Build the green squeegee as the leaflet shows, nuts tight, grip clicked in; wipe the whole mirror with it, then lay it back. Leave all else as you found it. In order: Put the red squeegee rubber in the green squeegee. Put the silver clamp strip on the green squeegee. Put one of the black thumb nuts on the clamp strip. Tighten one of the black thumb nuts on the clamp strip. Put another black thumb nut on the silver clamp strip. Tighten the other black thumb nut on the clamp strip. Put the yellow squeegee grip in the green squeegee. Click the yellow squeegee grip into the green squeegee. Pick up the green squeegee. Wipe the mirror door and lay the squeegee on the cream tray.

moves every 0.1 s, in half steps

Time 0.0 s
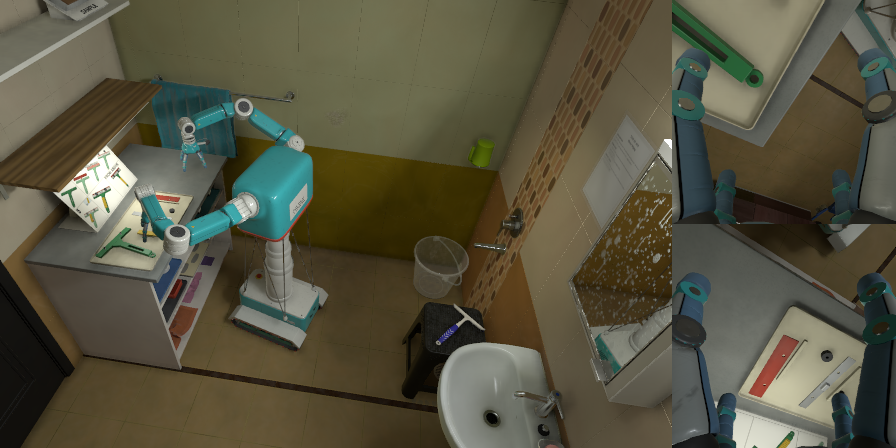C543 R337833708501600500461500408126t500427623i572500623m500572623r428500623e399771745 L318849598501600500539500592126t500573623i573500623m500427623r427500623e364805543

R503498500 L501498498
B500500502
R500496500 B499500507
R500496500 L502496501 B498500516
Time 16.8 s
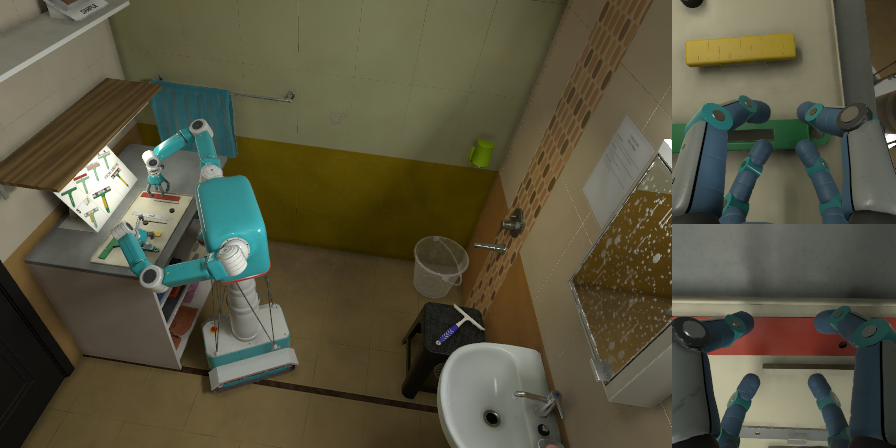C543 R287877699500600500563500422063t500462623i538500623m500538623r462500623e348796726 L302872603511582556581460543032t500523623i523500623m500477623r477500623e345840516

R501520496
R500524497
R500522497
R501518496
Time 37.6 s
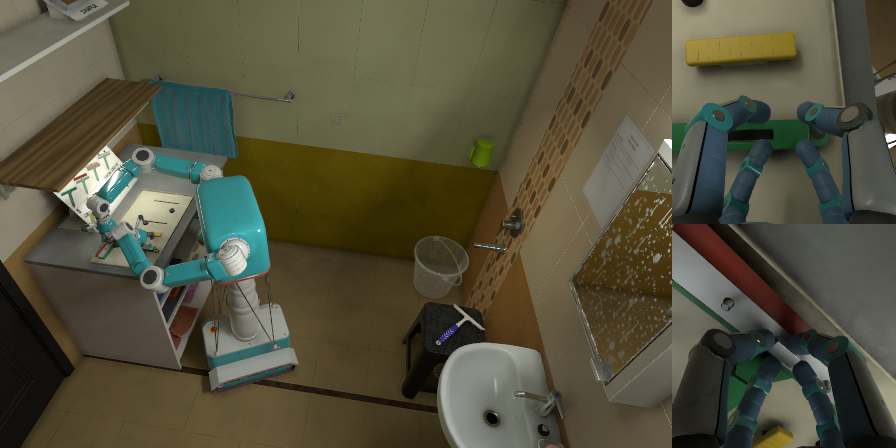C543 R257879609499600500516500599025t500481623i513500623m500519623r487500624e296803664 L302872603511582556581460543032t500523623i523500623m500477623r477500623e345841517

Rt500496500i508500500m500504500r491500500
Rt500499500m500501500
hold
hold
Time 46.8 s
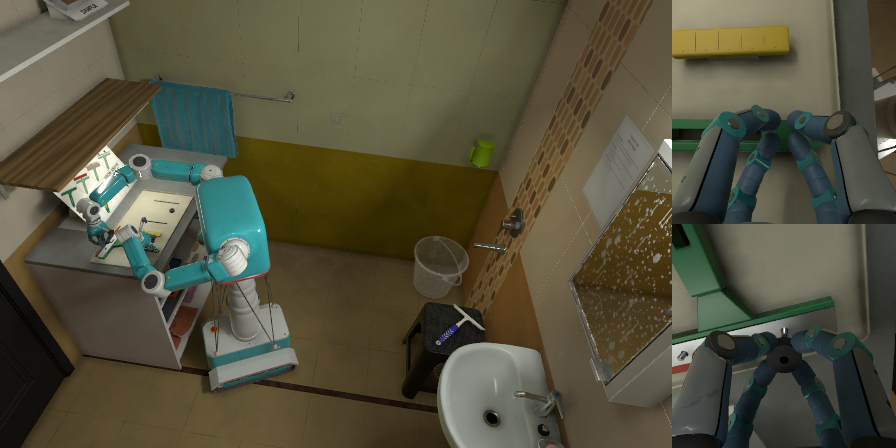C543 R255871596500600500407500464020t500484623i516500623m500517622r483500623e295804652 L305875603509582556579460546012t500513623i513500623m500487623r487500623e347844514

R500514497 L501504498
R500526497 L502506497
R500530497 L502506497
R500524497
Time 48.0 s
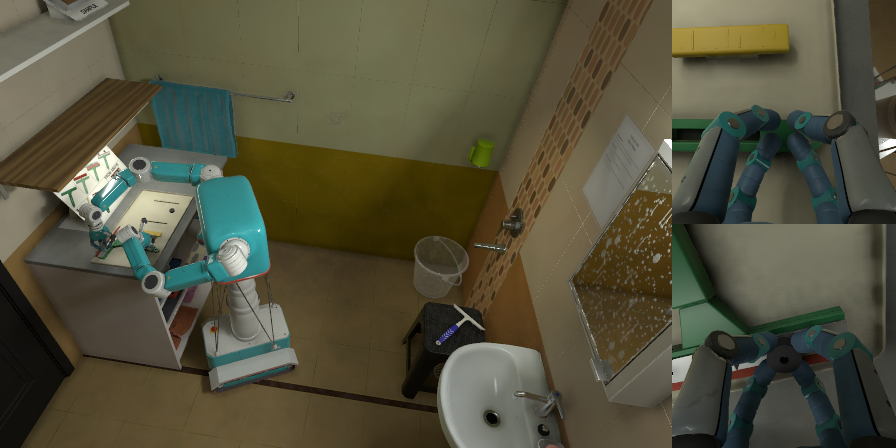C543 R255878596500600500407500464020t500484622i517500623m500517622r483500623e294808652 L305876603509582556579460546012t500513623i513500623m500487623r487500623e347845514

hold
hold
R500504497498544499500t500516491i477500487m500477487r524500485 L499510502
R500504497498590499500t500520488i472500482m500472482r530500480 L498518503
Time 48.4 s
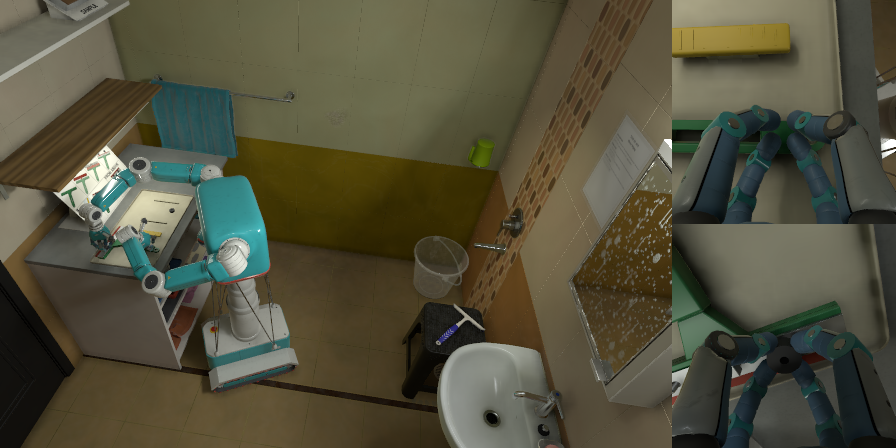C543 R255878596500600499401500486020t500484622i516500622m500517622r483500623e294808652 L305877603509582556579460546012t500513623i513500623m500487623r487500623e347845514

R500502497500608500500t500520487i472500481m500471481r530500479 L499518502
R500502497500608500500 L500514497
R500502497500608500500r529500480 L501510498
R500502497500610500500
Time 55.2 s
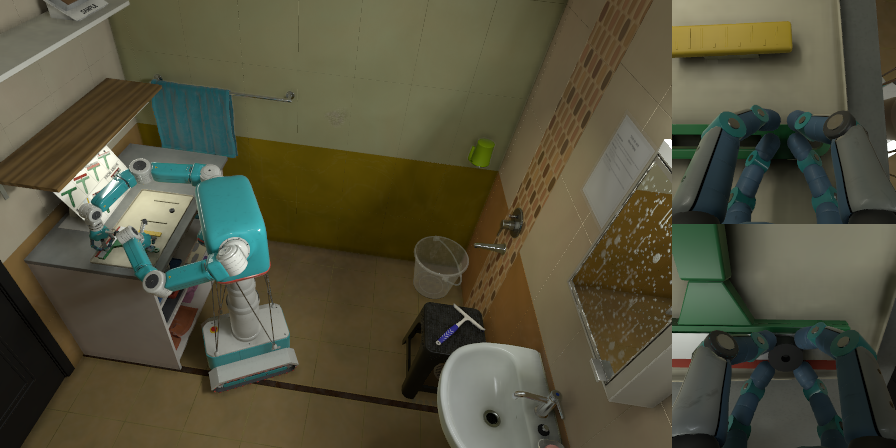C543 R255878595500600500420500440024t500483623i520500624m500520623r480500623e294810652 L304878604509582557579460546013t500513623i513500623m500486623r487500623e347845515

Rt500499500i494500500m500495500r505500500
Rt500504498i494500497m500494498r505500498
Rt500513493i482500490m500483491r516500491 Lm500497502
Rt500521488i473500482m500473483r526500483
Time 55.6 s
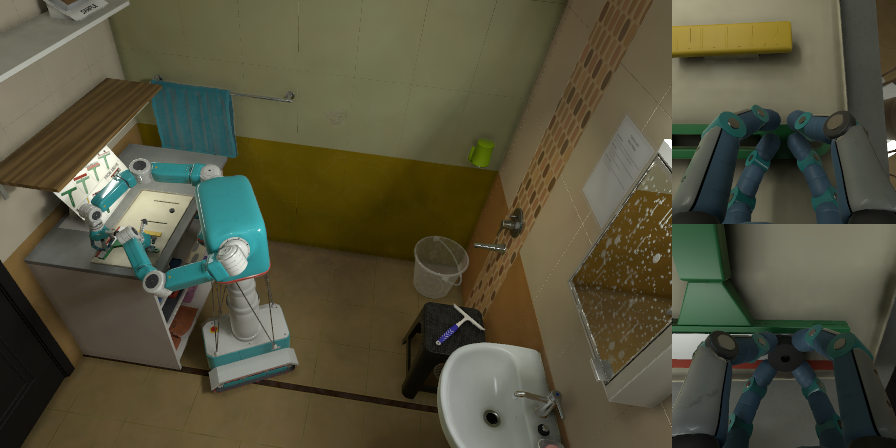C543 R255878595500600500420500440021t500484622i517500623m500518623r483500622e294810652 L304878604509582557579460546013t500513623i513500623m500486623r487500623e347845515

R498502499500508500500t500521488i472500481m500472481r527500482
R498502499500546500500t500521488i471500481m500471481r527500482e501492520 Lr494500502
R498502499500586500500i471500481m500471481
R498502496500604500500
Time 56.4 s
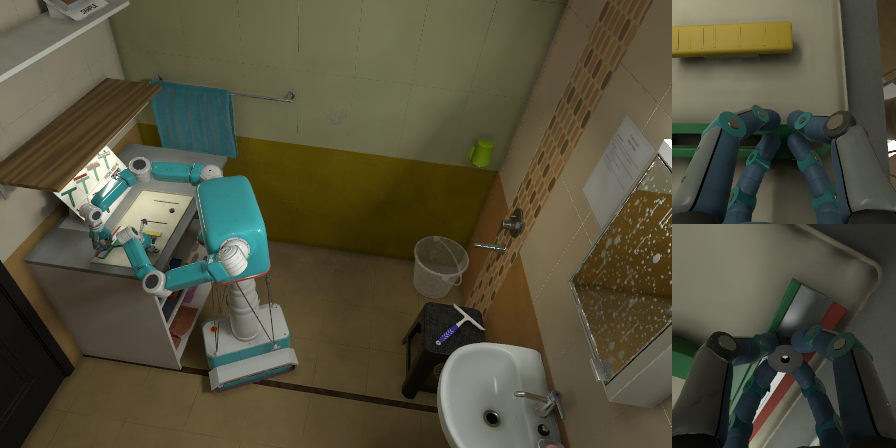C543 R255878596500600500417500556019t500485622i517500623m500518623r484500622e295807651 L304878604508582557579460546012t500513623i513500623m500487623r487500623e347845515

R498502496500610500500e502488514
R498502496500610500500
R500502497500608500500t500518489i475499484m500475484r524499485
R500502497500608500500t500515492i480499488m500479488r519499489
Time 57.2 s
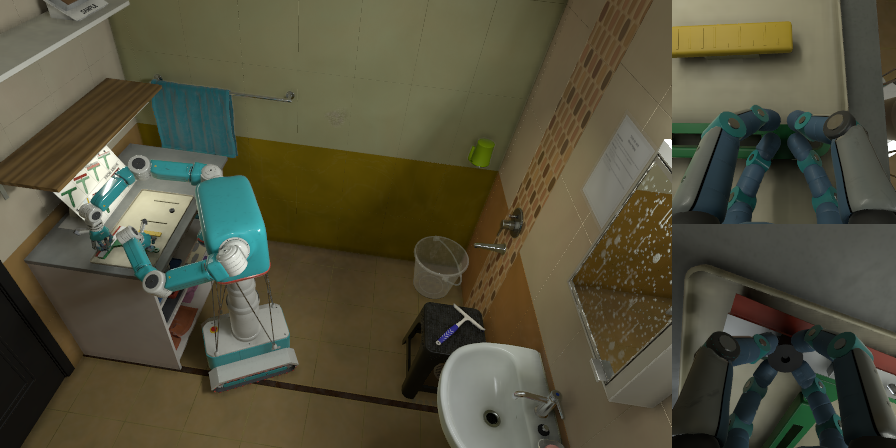C543 R255879595500600500561500579020t500485623i517500623m500518623r484500622e295803649 L304878604509582557579460546012t500513623i513500623m500487623r487500623e347845515

R501502498500610500500e500488510 Lm500497501r495500503
R502502497500610500500
R501502496500608500500
R502502497500608500500t500517490i476499485m500476485r522499487
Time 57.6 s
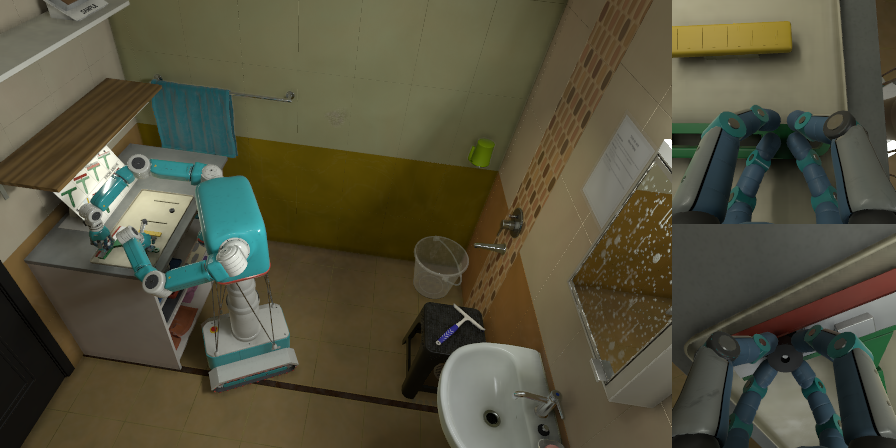C543 R255879595499600500598501520020t500484623i517500623m500518623r484500622e296800648 L304878604509582557579460546012t500513623i513500623m500487623r487500623e347846515

R501502498500608500500t500519488i473499483m500474483r524499485
R501502496498608499500t500520488i472499482m500473482r526499484
R501500496498608499500t500521487i471499481m500472481r527499483
R502500497500608500500i471499481r527499483e503484507 Lr494500502
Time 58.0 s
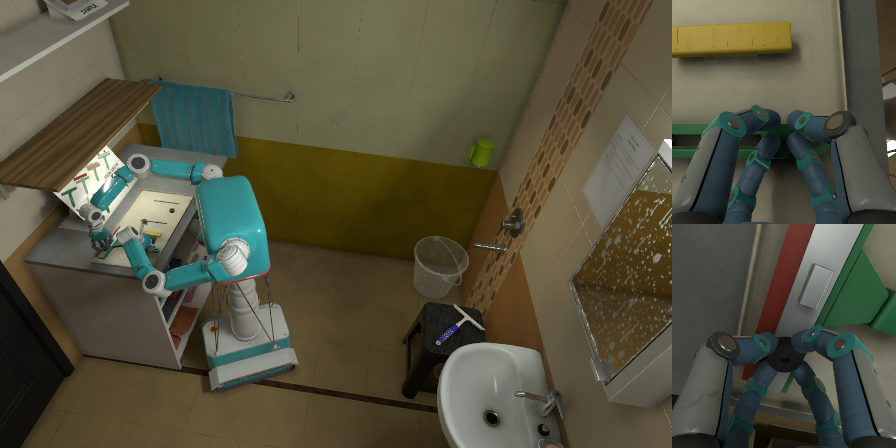C543 R255879595500600500576500435019t500485623i517500623m500517622r484500622e296798646 L304878604509582557579460546012t500513623i513500623m500487623r487500623e347846515

R501502498501610498500i471499481r527499483
R500502497498610499500t500519489i474499484m500474484r524499485
R500502497498610499500t500521487i472499481m500471481r527499482 Lr493500502
R500500497500608500500t500519489i475499484m500474484r524499485
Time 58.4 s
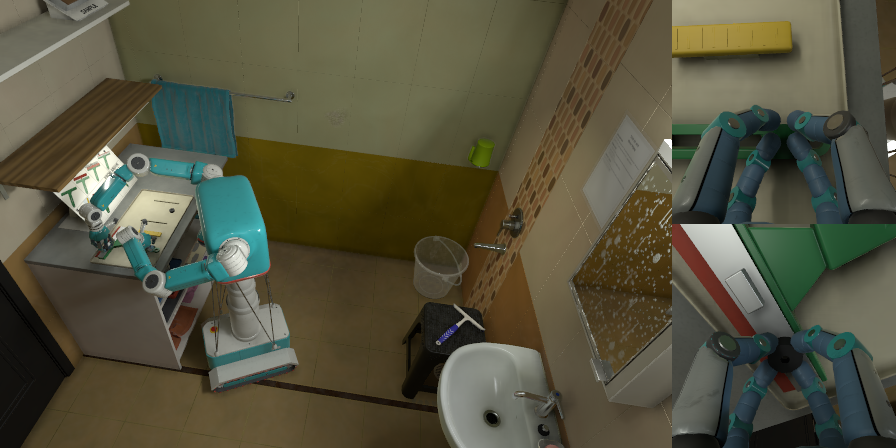C543 R255879596500600500514500401019t500485623i516500623m500517622r484500622e298795643 L304878604509582557579460546012t500513623i513500623m500487623r487500623e347845515

R500502497500600500500t500518489i475499485m500475485r523499486
R500502497500564500500i475499485r523499486 Lm500496502
R500500497500524500500i475499485r523499486 Lr493500503
Ri475499484r523499486
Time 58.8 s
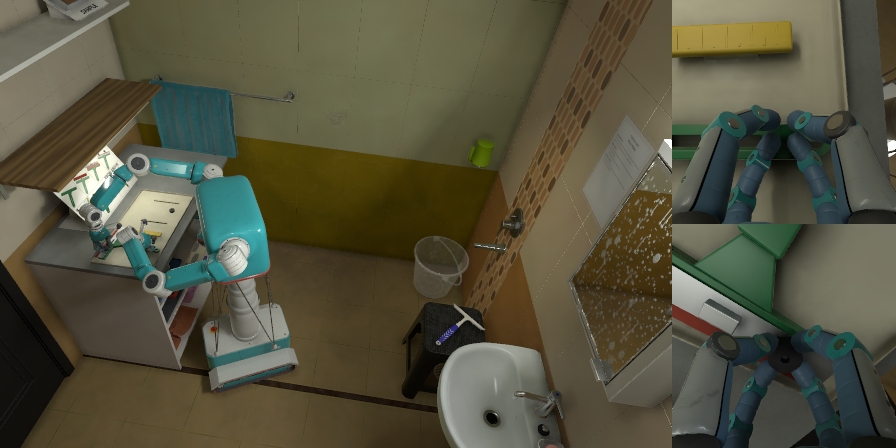C543 R255879595500600500466500406019t500485622i517500623m500518622r484500622e298793642 L304878604509582557579460546012t500513623i513500623m500487623r487500623e347845515

Ri475499484m500475484r523499486
Rt500514492i481499489m500480489r518499490
Rt500505498i493500497m500493497r506500497
R498500499t500499500i501500500m500501500r499500500
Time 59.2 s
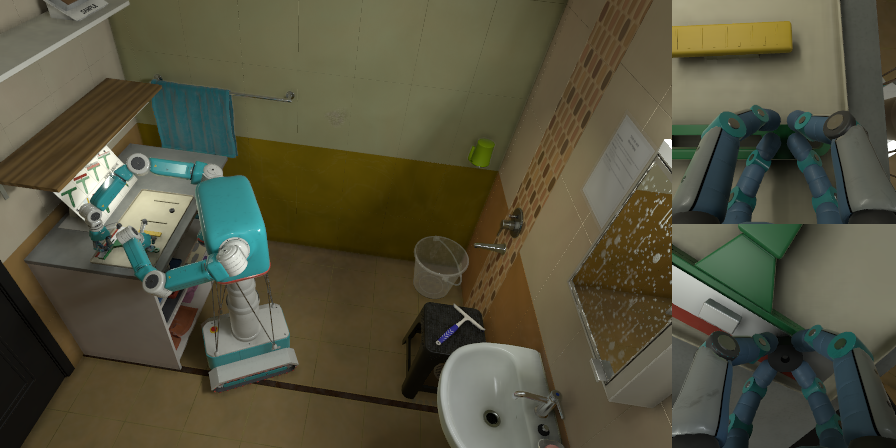C543 R255879595500600500467500406020t500484623i517500623m500518623r483500622e298793642 L304878604509582557579460546012t500513623i513500623m500487623r487500623e347845515

Rt500498500i502500500m500502500r498500500
R500500497500492500500t500497500i503500500m500503500r497500500
R500500497500454500500t500496500i503500500m500503500r496500500
R500502497501416498500t500494500i505500500m500504500r495500500
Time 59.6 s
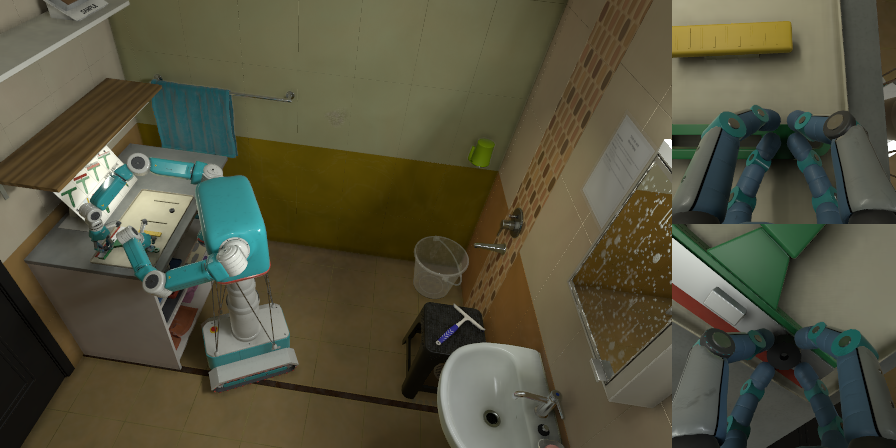C543 R255878595500600500481500402027t500481623i520500623m500521623r480500623e298793642 L304878604509582557579460546012t500513623i513500623m500487623r487500623e347845515

R498504499503396500500
R498504499502392501500 Lm500495502r493500504
R500504497500392500500
R500504497500392500500
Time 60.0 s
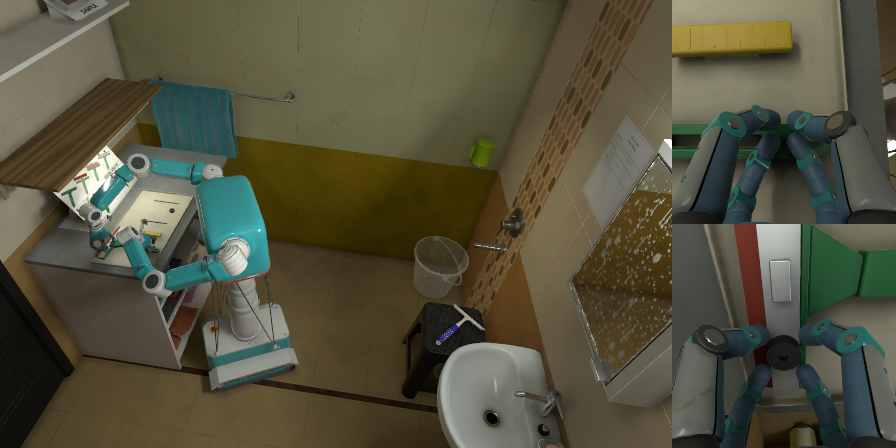C543 R255878595500600500564500423035t500476623i524500623m500524623r476500623e297797645 L304878603509582557579460546012t500513623i513500623m500487623r487500623e347845515

R498504499500390500500
R498502499500390500500 Lm500496502r492500503
R500504497502392501500e495510524
R500504497502392501500
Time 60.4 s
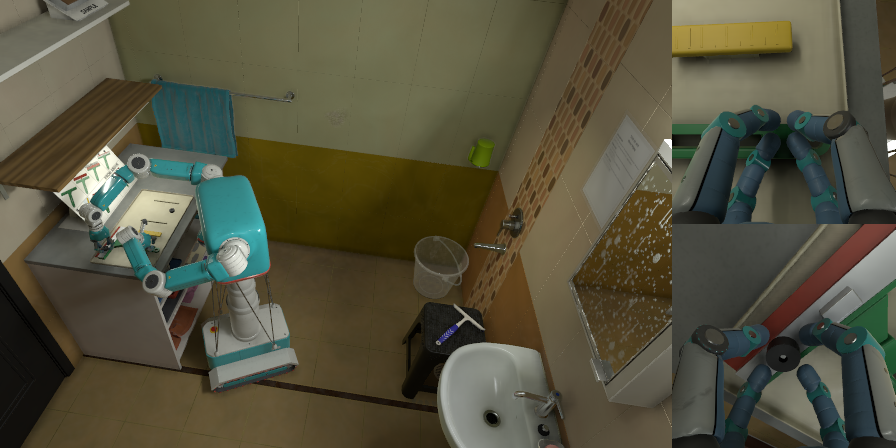C543 R255878595499600500600501494035t500476623i524500623m500524623r476500623e296799647 L304878603509582557579460546012t500513623i513500623m500487623r487500623e347845515

R500504497501392498500
R498504499501390498500
R498502499500390500500 Lr491500503
R500502497500392500500
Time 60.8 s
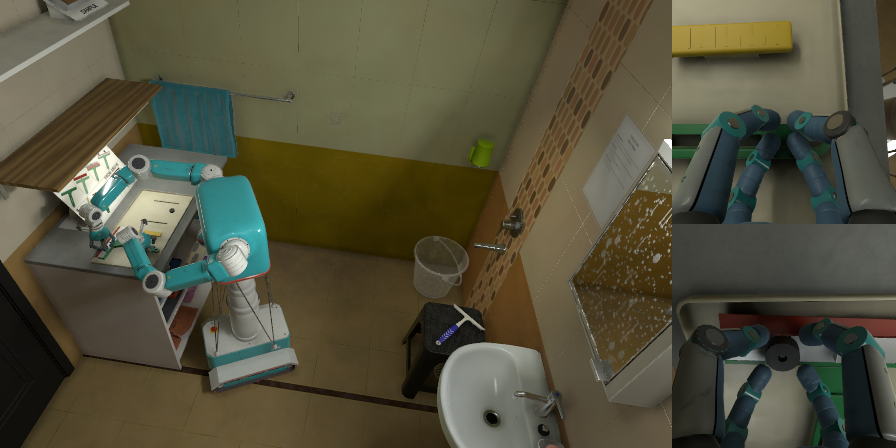C543 R255878595500600500573500568035t500476623i524500623m500524623r476500623e295802649 L304878604509582557579460546012t500513623i513500623m500487623r487500623e347845515

R500504497500392500500
R500502497500390500500
R500502497500392500500
R498504499502392501500
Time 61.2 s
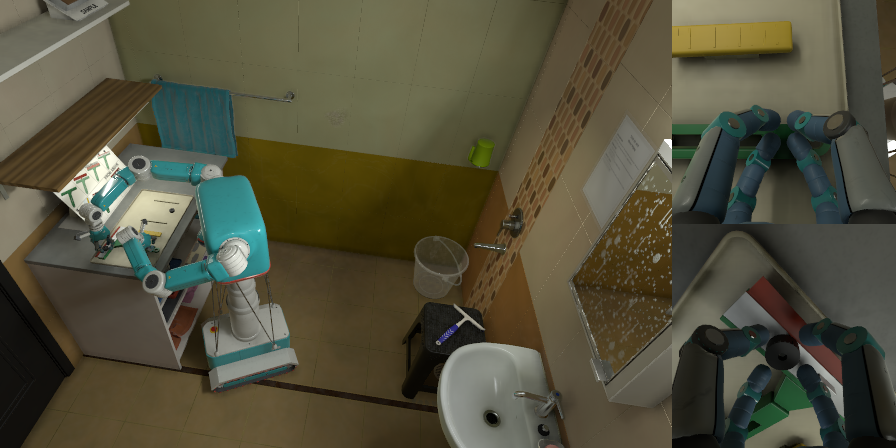C543 R255878595500600499511501599035t500476623i524500623m500524623r476500623e295805650 L304878604509582557579460546012t500513623i513500623m500487623r487500623e347845515

R500504497502392501500e498508520
R500504497501392498500
R500502497501392498500 Lr491500503
R498502499500390500500
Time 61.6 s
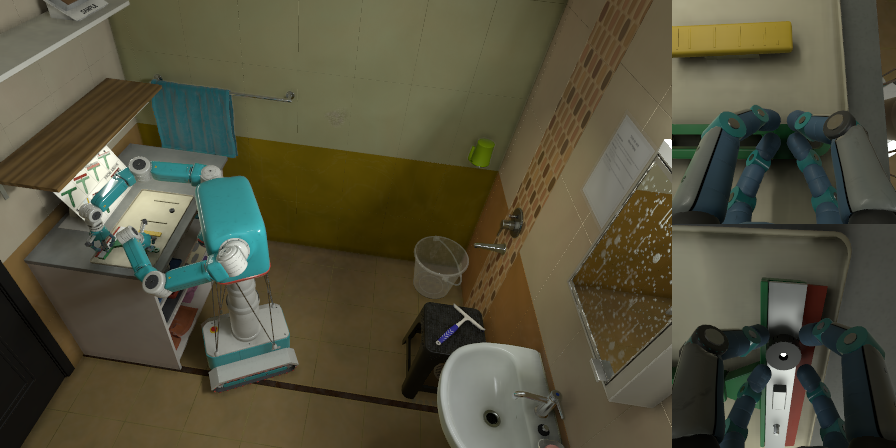C543 R255879596500600500428500569035t500476623i524500623m500524623r476500623e295807651 L304878604509582557579460546012t500513623i513500623m500487623r487500623e347846515

R500502497500390500500
R500504497500392500500
R500504497501392498500
R498504499503392500500e501506520
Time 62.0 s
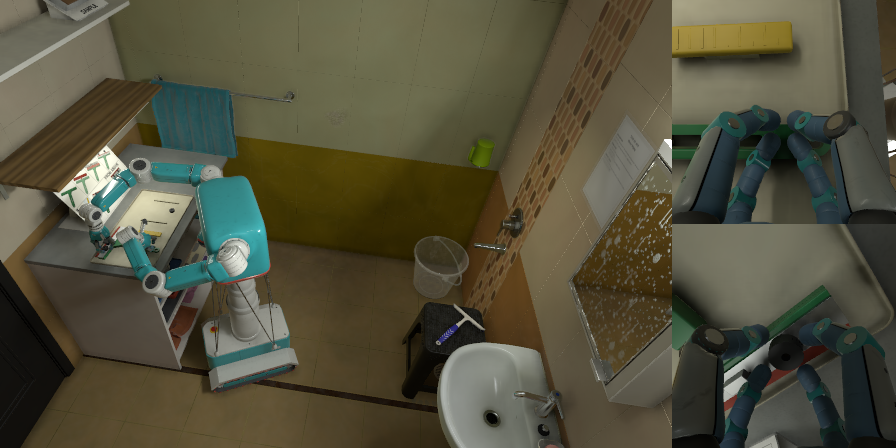C543 R255879596500600500400500495035t500476623i524500623m500524623r476500623e294809652 L304878604509582557579460546012t500513623i513500623m500487623r487500623e347846515

R500502497500390500500
R500502497500398500500
R500504497500436500500
hold
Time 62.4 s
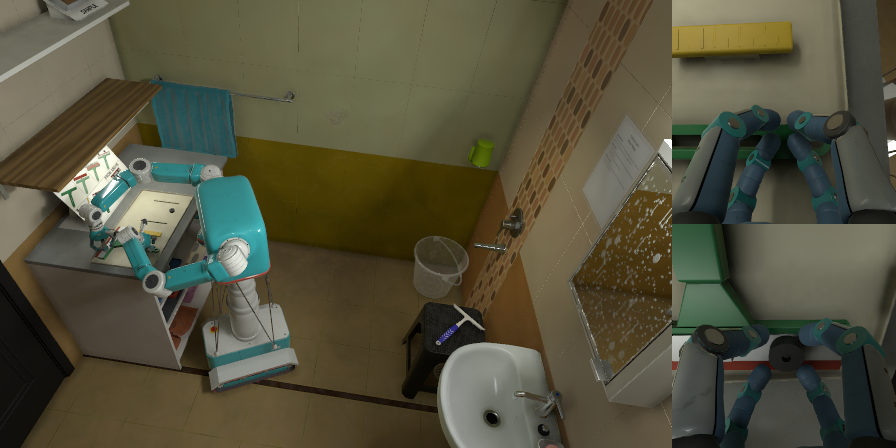C543 R255879595500600499420500440035t500476623i524500623m500524623r476500623e294810652 L304878604509582557579460546012t500513623i513500623m500487623r487500623e347845515

hold
Rt500504500i496500500m500496500r503500500
Rt500510500i495500500m500490500r509500500
Rt500505500i495500500m500496500
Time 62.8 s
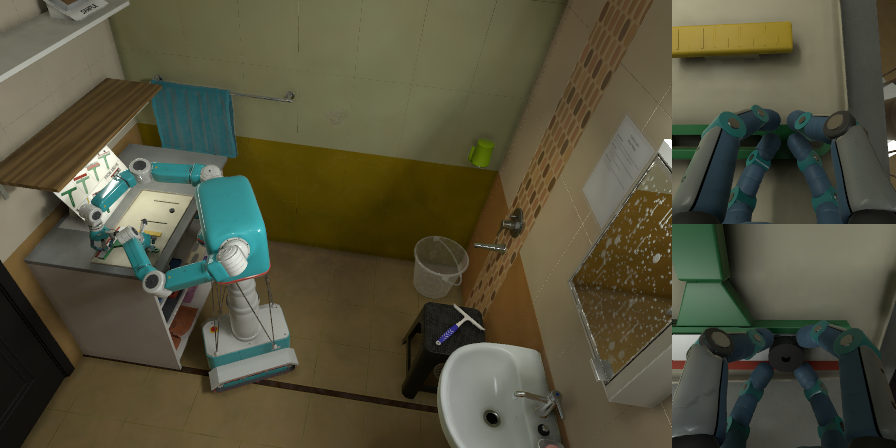C543 R255879595500600499420500440025t500482623i521500623m500520623r480500623e294810652 L304878604509582557579460546012t500513623i513500623m500487623r487500623e347845515

Rt500505500i495500500m500495500r504500500
Rt500500499i495500500m500500499r504500500
Rt500504498i494500497m500493497r506500497
Rt500512494i483500491m500482491r517500491
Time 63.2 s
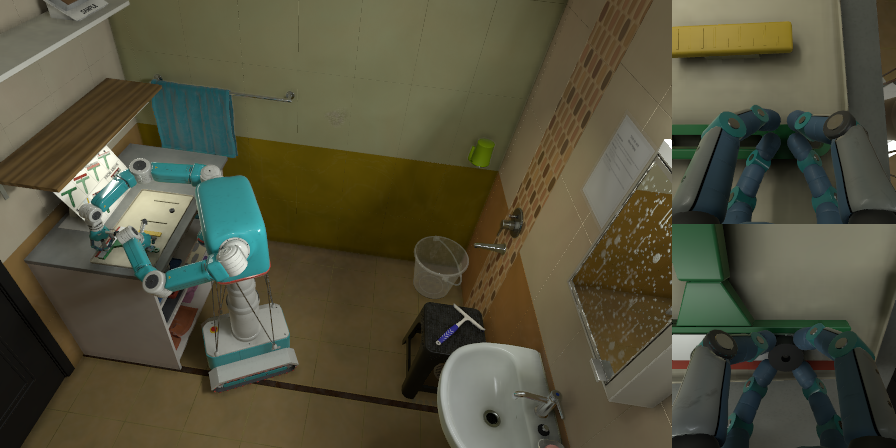C543 R255879595500600499420500441023t500483623i519500623m500519623r483500623e294810652 L304878604509582557579460546012t500513623i513500623m500487623r487500623e347845515

Rt500516492i477500487m500476487r523500487
R500502497500506500500
R500502497500544500500r521500488
R500502497500586500500r520500488
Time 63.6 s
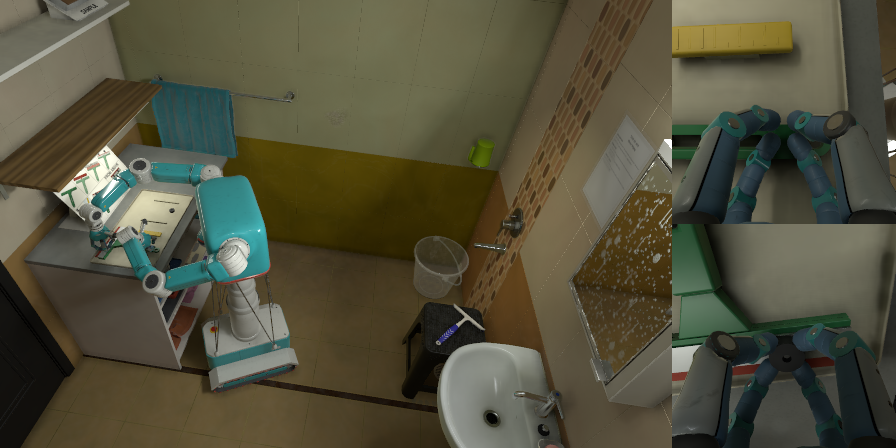C543 R255879596500600499412500452020t500485622i518500623m500518623r485500622e294810652 L304878604509582557579460546012t500513623i513500623m500487623r487500623e347845515

R500502497500606500500i478500487
R500502497500608500500
R497502498500608500500e498488516
R497502498500610500500t500515492i476500486m500477487r521500487
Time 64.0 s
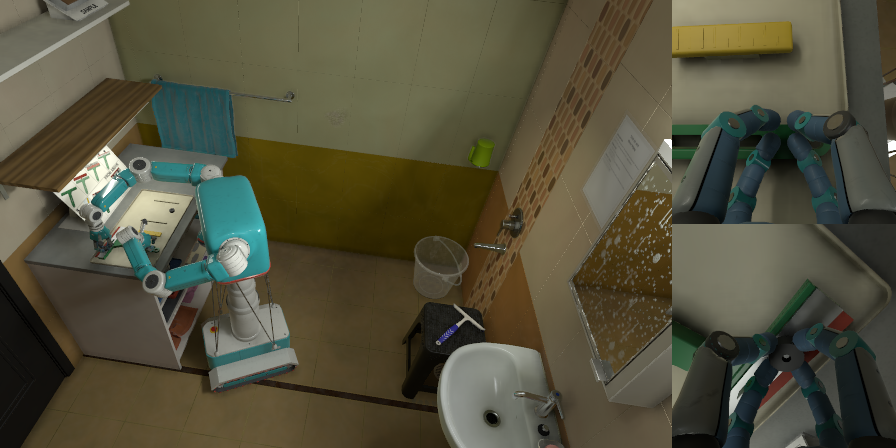C543 R255879596500600500408500538020t500484622i518500623m500517623r485500622e294808651 L304878604508582557579460546012t500513623i513500623m500487623r487500623e347845515

R497502498500608500500t500517490i474500484m500474484r524500485
R497502498500610500500t500519488i471500481m500472481r527500482
R497502498500610500500t500520488i470500480m500470481r528500481
R497502498499610502500
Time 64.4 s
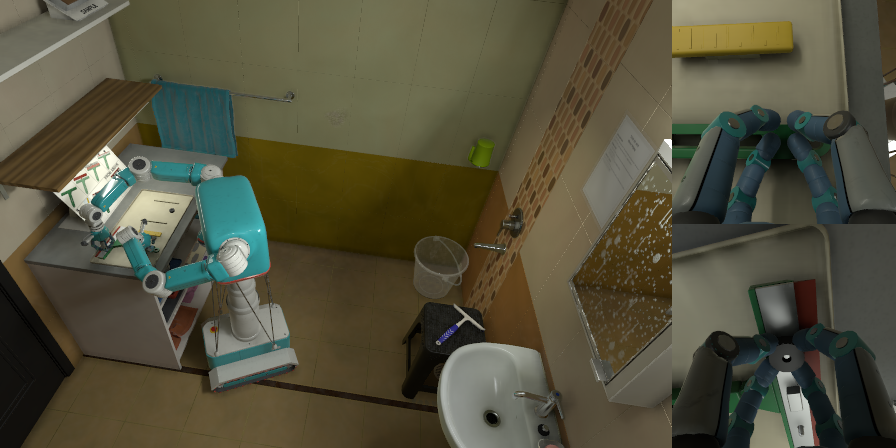C543 R255879595500600500465500594019t500485622i518500623m500517622r485500622e295806651 L304878604508582557579460546012t500513623i513500623m500487623r487500623e347845515

R497502498499610502500
R497502498500608500500e502486511 Lr492500503
R497502498500608500500
R498500499500610500500
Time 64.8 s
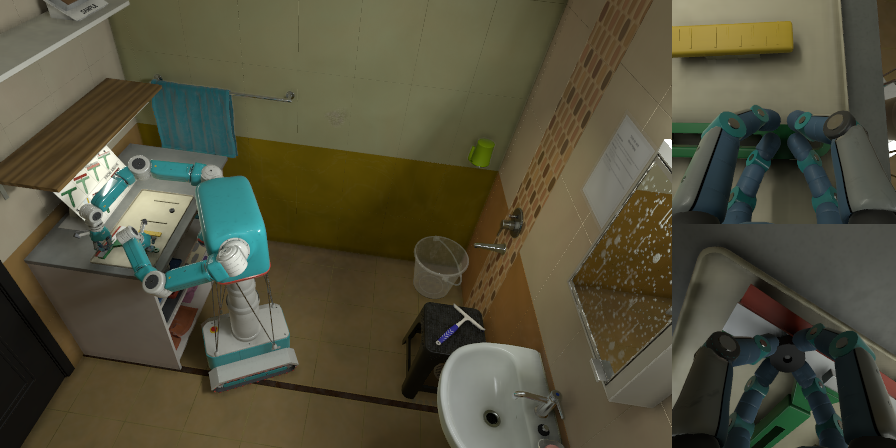C543 R255879595499600500534500594019t500485622i518500623m500518623r486500622e295803649 L304878604508582557579460546012t500513623i513500623m500487623r487500623e347846515

R498502499500610500500m500469479
R500502497500608500500
R501502496500608500500
R502502497500608500500
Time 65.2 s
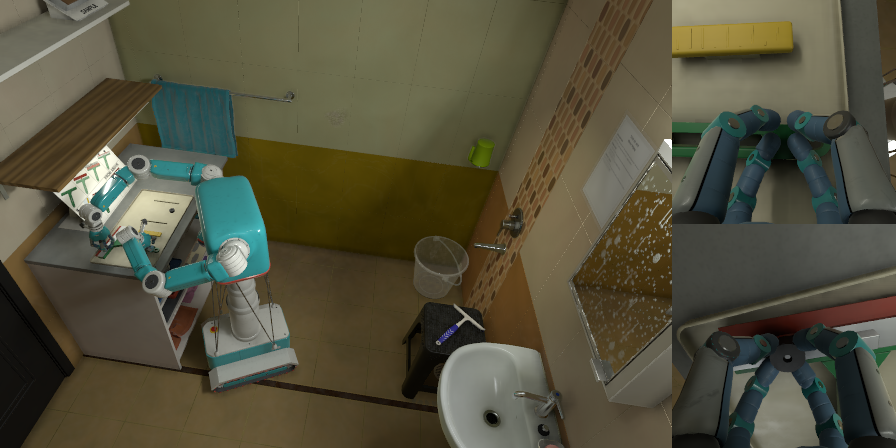C543 R255879596499600501595500530019t500485622i518500623m500518623r486500622e296802648 L304878604509582557579460546012t500513623i513500623m500487623r487500623e347846515

R502502497498610499500
R502500497498610499500
R502502497500608500500
R502502497500608500500
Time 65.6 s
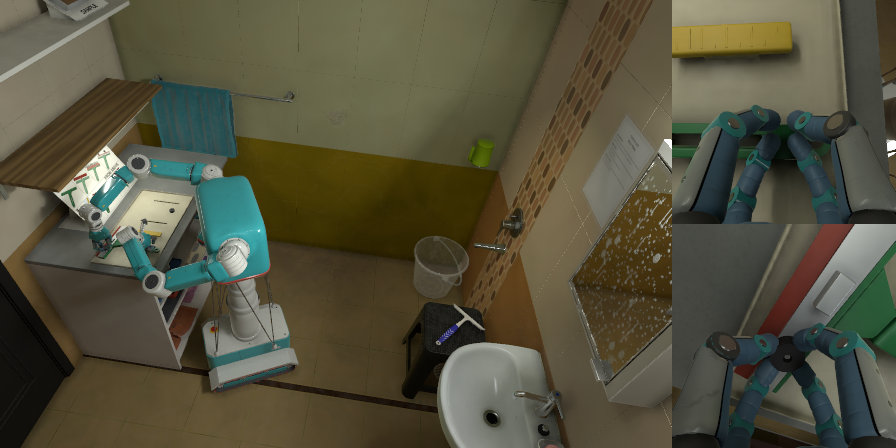C543 R255879596500600500587500452019t500485622i518500623m500518623r486500622e296799647 L304878604509582557579460546012t500513623i513500623m500487623r486500623e347846515

R502502497500608500500t500518489i469501480m501470480r527501482e504482505
R502502497500610500500i470501480m501470480r527501482
R503502495500610500500i470501480m501470480r527501482 Lr493500503
R502502497498608499500i470501479m501470479r527501481 Lm500496501
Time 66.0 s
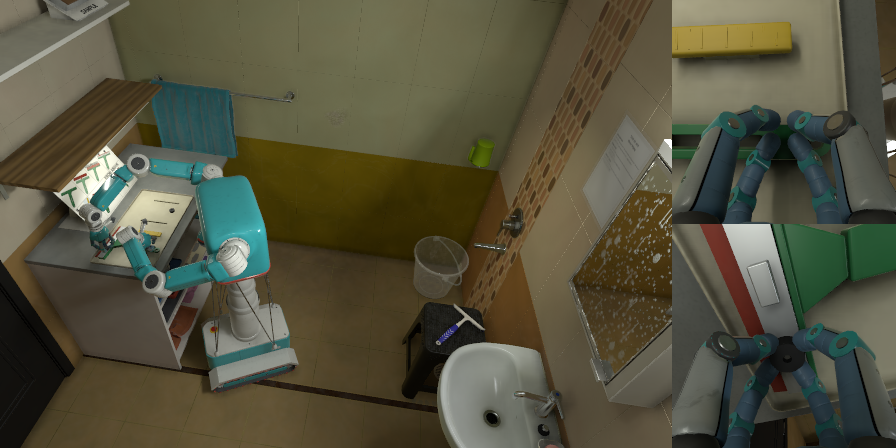C543 R255879596500600500534501406019t500485622i518500623m500518623r485500622e297796644 L304878604509582557579460546013t500513623i513500623m500487623r486500623e347845515

R502502497498608499500i470501479m501470480r527501481
R502502497500602500500i470501479m501470480r527501481
R501500496500564500500i470501479m501470480r527501481
R500500497i470501480m501470480r527501481
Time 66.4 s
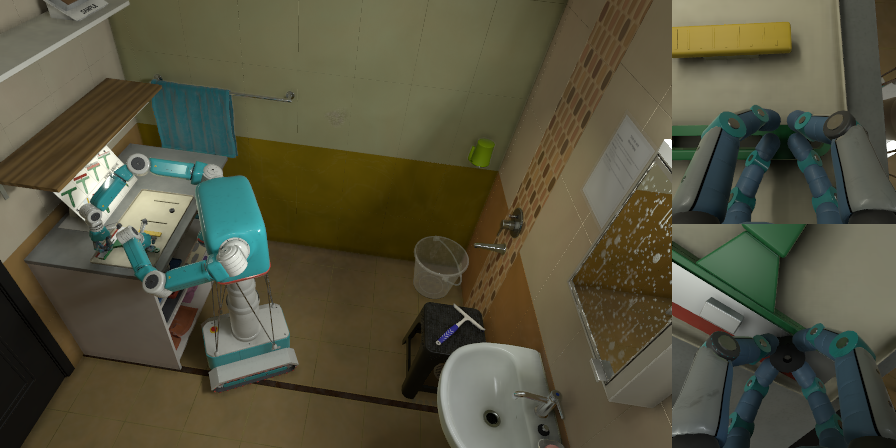C543 R255879595500600500467500406019t500485622i518500622m500518623r486500622e298793642 L304878604509582557579460546013t500513623i513500623m500486623r486500623e347845515

Ri470501479m501470480r527501481
R500502497501500498500i470502479m501470480r527502481 Lm500497501
Ri470502480m501470480r527502482
R500502497500500500500i470502480m501470480r527502482 Lr494500503
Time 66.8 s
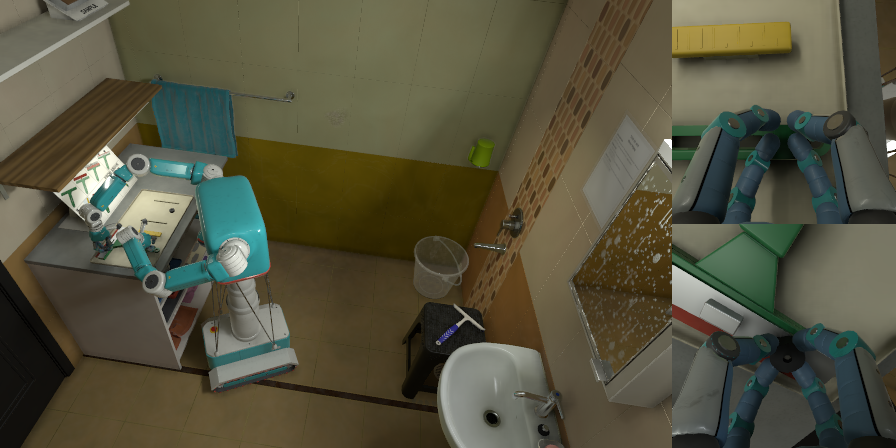C543 R255879595501600500467500406019t500485622i518500622m500518623r486500622e298794641 L304878604509582557579460546013t500513623i513500623m500486623r486500623e347845515

Ri470502479m501470480r527502481 Lm500498502
Ri470502479m501470480r527502481
Rt500514492i476502486m501476486r521502487
R500500497t500505498i491501497m500491497r508501497
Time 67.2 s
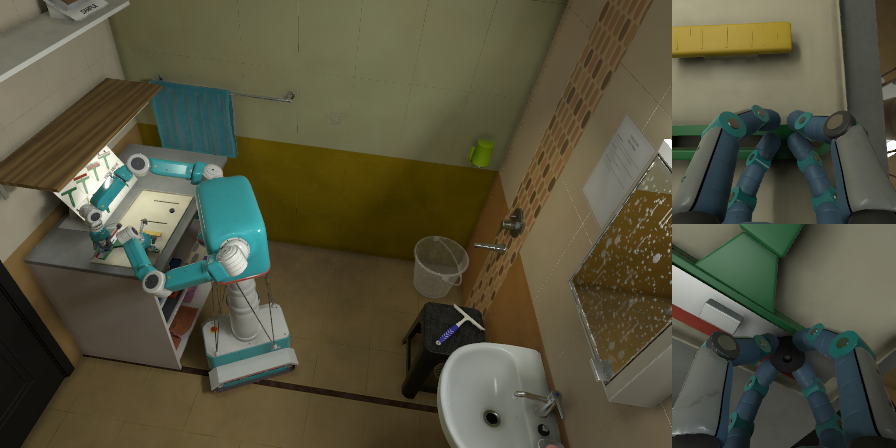C543 R255879595500600500467500406020t500485622i518500623m500518623r485500622e298794642 L304878604509582557579460546012t500513623i513500623m500487624r486500623e347845515

R500498497t500499500i501500500m500501500r499500500
Rt500498500i502500500m500502500r498500500
R498500499500494500500t500497499i503500499m500503499r498500499
R498502499500458500500t500497499i503500499m500503499r497500499 Lm500497501
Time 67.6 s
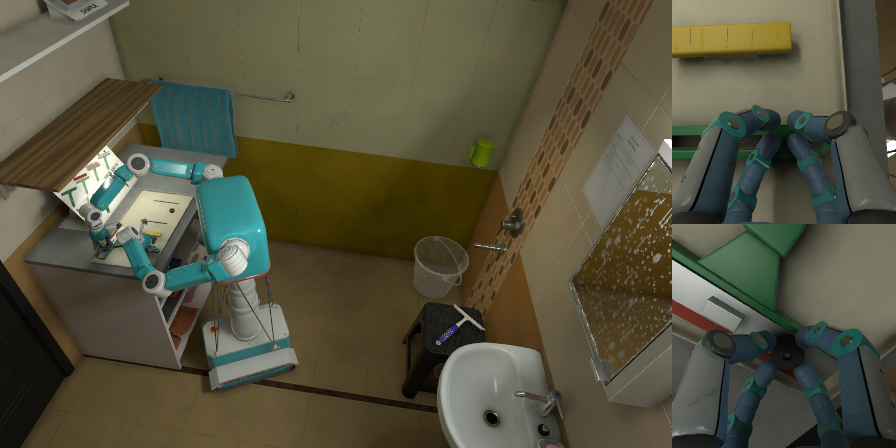C543 R255879595500600500469500405025t500482622i521500623m500521623r483500623e298793642 L304878604509582557579460546012t500513623i513500623m500487624r486500623e347845515

R501502498501418498500t500494500i505500500m500504500r494500500
R498504499503400500500t500495501i503500501r494500501
R497504498502398501500t500496501r495500501
R498504499500398500500 Lm500498500
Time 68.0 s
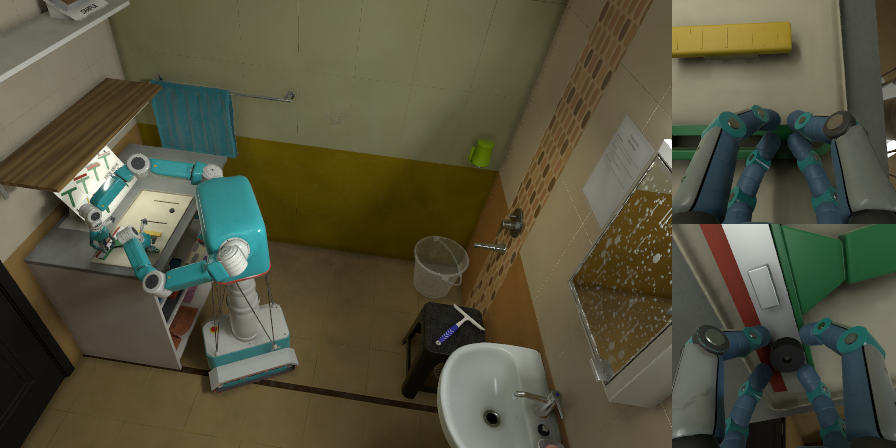C543 R255879595500600500544500410035t500476623i525500623m500524623r477500623e297796644 L304878604509582557579460546013t500513623i513500623m500487623r487500623e347845515

R500504497500396500500 Lr494500502
R500504497500396500500
R500502497500396500500
R498504499500396500500 Lm500498501
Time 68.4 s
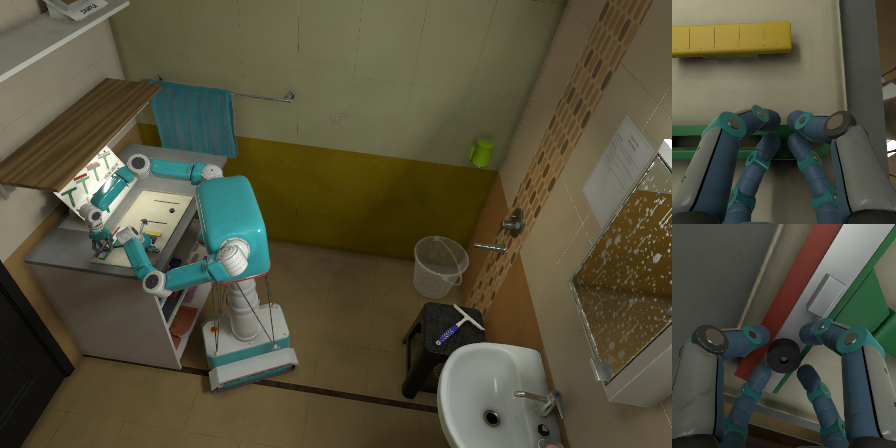C543 R255879596500600500594500467035t500476623i525500623m500524623r476500623e296799647 L304878604509582557579460546013t500513623i513500623m500486623r487500623e347845515

R500504497502398501500
R500504497502398501500
R500502497501398498500
R498502499501396498500 Lr494500503
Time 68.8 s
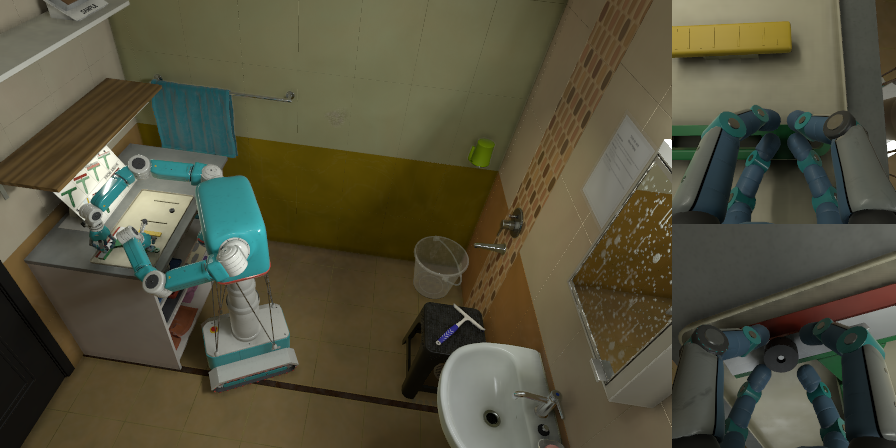C543 R255879595500600500591500542035t500476623i525500623m500525623r476500623e296802648 L304878604509582557579460546013t500513623i513500623m500486623r487500623e347846515

R498504499500396500500e497508525
R500504497500396500500 Lm500499501
R500502497500396500500
R498504499500398500500
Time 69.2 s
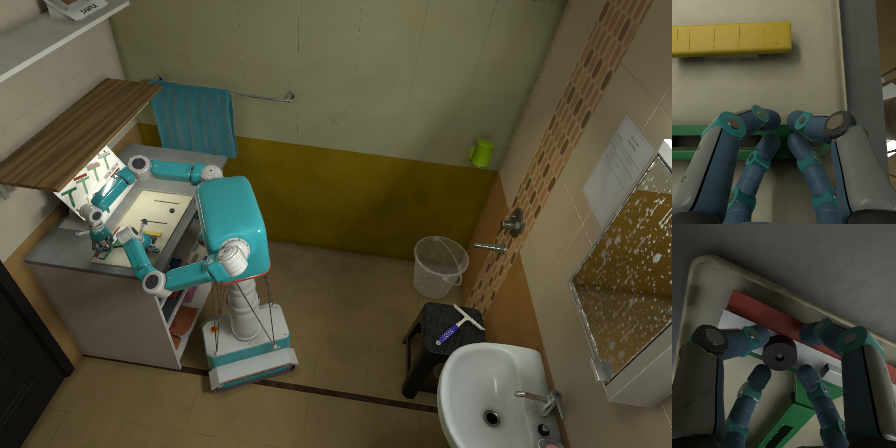C543 R255879595500600500545500590035t500476623i525500623m500525623r476500623e295804650 L304878604509582557579460546013t500513623i513500623m500487623r487500623e347846515

R500504497500398500500 Lm500499501
R500504497502396501500
R500502497502396501500
R498504499501396498500
